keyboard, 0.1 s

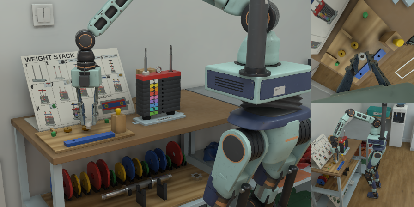R -240 443 1374, -1 100 0, 100 1 -2, 27. Base. Camera 502, 0 27 96, 100 0 0

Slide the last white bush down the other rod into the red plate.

> d8 r17 w14 x26
